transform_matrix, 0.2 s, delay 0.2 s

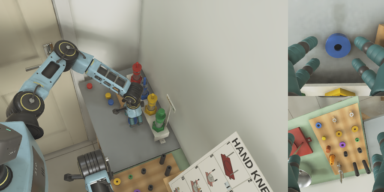R 284 29 282, 0 0 -100, 0 100 0, 112, tips 19 -66 131, 19 66 131, -19 66 131, -19 -66 131. L 426 396 37, 0 0 -100, -27 96 0, 50, tips 19 33 131, 19 -33 131, -19 -33 131, -19 33 131. Base. Camera 359 -248 1308, 9 51 -85, 100 -8 5
right matrix: -1.000 0.000 -0.002 0.284 0.000 1.000 -0.002 0.029 0.002 -0.002 -1.000 0.282; gripper: 0.112; thumb: 0.019 -0.066 0.131; index: 0.019 0.066 0.131; middle: -0.019 0.066 0.131; ring: -0.019 -0.066 0.131
left matrix: -0.963 -0.269 0.004 0.426 -0.269 0.963 -0.001 0.396 -0.003 -0.002 -1.000 0.037; gripper: 0.050; thumb: 0.019 0.033 0.131; index: 0.019 -0.033 0.131; middle: -0.019 -0.033 0.131; ring: -0.019 0.033 0.131
base: 0.000 0.000 0.000

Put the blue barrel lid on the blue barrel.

right matrix: -1.000 0.000 -0.002 0.284 0.000 1.000 -0.001 0.029 0.002 -0.001 -1.000 0.282
left matrix: -0.958 -0.285 0.004 0.427 -0.285 0.958 -0.001 0.400 -0.003 -0.002 -1.000 0.030; gripper: 0.045; thumb: 0.019 0.029 0.131; index: 0.019 -0.029 0.131; middle: -0.019 -0.030 0.131; ring: -0.019 0.030 0.131
